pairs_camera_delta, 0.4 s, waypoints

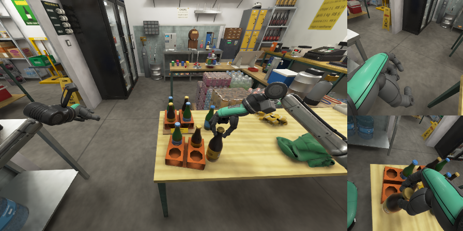R 187 72 466, -11 88 45, -85 -32 42, 20, tips 15 30 124, 24 62 125, 7 68 125, -10 42 56, -22 41 51. L -371 -1 561, 41 30 86, 77 39 -50, 25, tips 17 -19 106, 17 -75 107, 6 -44 74, -10 -40 66, -21 -39 59. Base. Camera 592, 0 -79 -61

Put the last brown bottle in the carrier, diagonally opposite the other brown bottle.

R: position x=-108 y=-10 z=+10 rotation rx=-0.1 ry=-22.5 rz=-16.8 grip=-15 thumb thumb_x=+4 thumb_y=+34 thumb_z=-15 index index_x=-3 index_y=-16 index_z=-6 middle middle_x=-1 middle_y=-17 middle_z=-7 ring ring_x=+0 ring_y=+0 ring_z=+0 little little_x=+0 little_y=+0 little_z=+0 | L: position x=+0 y=+0 z=+0 rotation rx=+0.0 ry=+0.1 rz=+0.0 grip=+1 thumb thumb_x=-1 thumb_y=+1 thumb_z=+0 index index_x=+0 index_y=-1 index_z=+0 middle middle_x=+0 middle_y=+0 middle_z=+0 ring ring_x=+0 ring_y=+0 ring_z=+0 little little_x=+1 little_y=+0 little_z=-1 | base forward=+0 left=+0 turn_left=+0.0
